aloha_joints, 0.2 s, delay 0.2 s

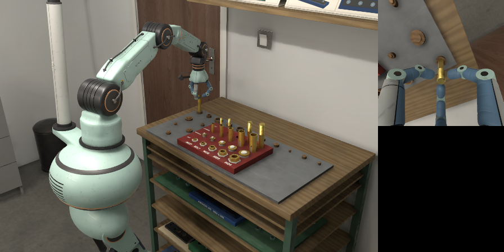R joints -17 57 57 -2 61 -13, 629 195 918, 1 0 -100, 86 51 1, 28, tips 0 -22 132, 19 11 132, -19 11 132. Torso joints 310. Base. Camera -628 -1214 1681, 58 69 -44, 76 -65 -3
[-0.296, 0.989, 0.997, -0.028, 1.062, -0.222, 0.19, 0.000, -0.022, 0.132, 0.019, 0.011, 0.132, -0.019, 0.011, 0.132, 0.310, 0.000, 0.000, 0.000]

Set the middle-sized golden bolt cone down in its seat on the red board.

[-0.295, 1.003, 1.001, -0.028, 1.044, -0.222, 0.12, 0.000, -0.017, 0.132, 0.013, 0.008, 0.132, -0.014, 0.008, 0.132, 0.310, 0.000, 0.000, 0.000]
